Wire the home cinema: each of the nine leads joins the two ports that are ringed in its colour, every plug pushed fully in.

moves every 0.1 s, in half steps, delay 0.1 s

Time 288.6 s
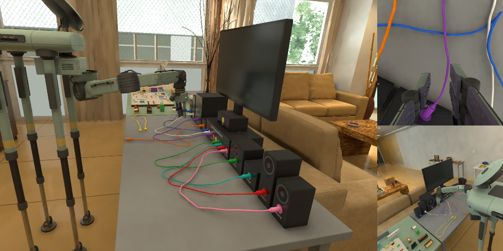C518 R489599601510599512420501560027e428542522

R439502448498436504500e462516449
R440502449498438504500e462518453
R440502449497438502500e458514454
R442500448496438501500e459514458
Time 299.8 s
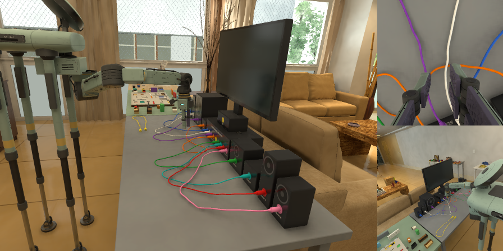C518 R491600561506600497539501592026e414532511

R391500564503558500500
R389502565501558502500e477500482
R390500562502556503500e488506489
R389500565502558503500
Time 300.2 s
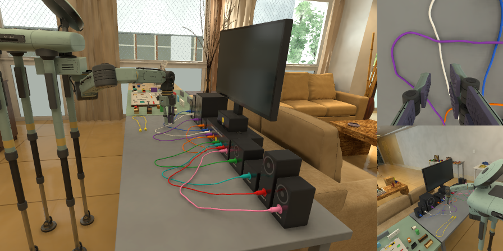C518 R467600575505600495574500568026e408533507

R394504562501556502500e503504500
R398510559501552502500e511512502
R407522553501546502500
R422530545501540502500
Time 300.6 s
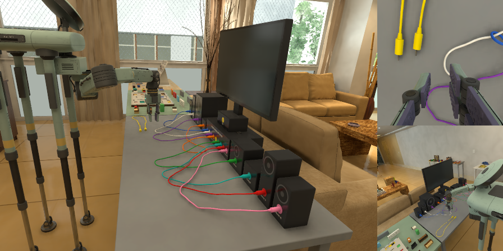C518 R447601586503600494592499538026e409533507

R441530534501528502500
R464522522501518502500
R484512511
R495504503
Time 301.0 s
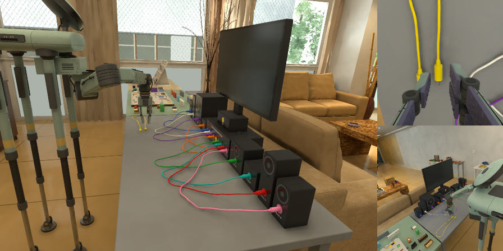C518 R436607592502600493598500520026e412532510

hold
hold
R501514502500498500500
R502528503500496500500
R502540503
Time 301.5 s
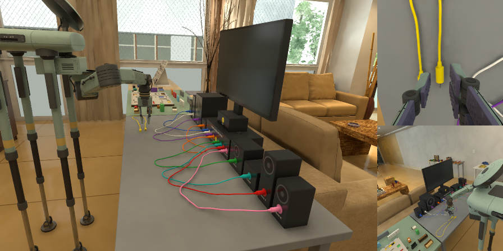C518 R436609593501600494598500521026e413534510

R501542502500498500500
R500534500
R500524500502500499474
R497512500
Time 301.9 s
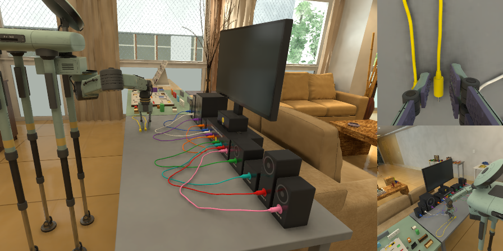C518 R436617593501600494598500522026e415538510

hold
R496504498
hold
hold
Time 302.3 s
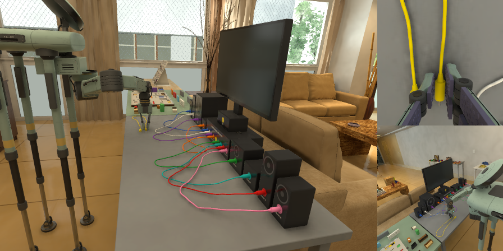C518 R436618593502600495598499522013e415538510

hold
hold
R496484498e494484502
R499462496498498501500
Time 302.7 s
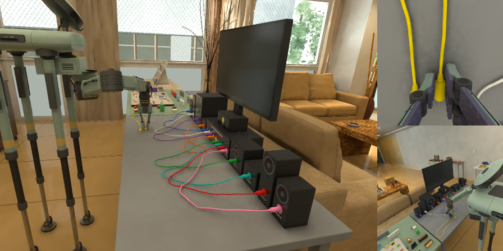C518 R436618593502600494598499522013e415537510

R514434488498490501500
R533424474501480502500
R562444449501464502500
R587476429500450500500e469522470
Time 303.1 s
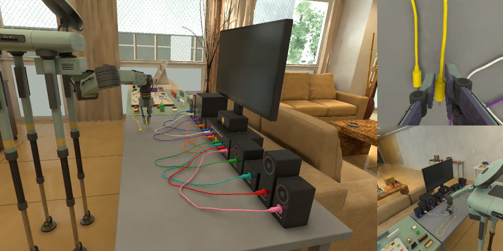C518 R439605590502600495596500530013e410533508

R599494418500444500500e476526476
R602498416499442498500
R601500417499440498500
R602500416499438498500
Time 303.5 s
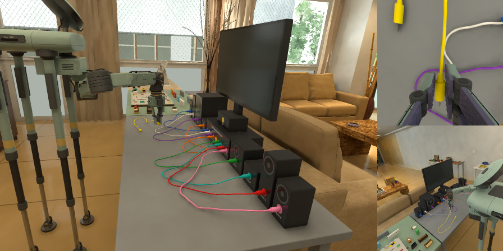C518 R462602571503600497573500569013e405541501

R601500417499442498500e506522498
R599500418499442498500e513516505
R599500418499442498500e522518511
R601500417498442497500e529516517
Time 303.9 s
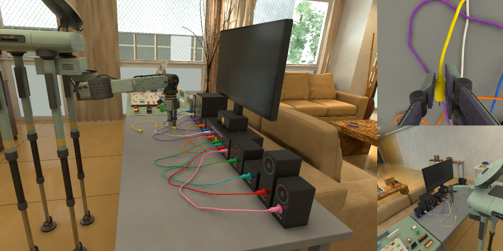C518 R483602553504600499536500593013e408546502

R602500416498440497500e536516524
R602500419499440498500e546516534
R599504428499446498500e555514544
R592512440498454497500e557514550
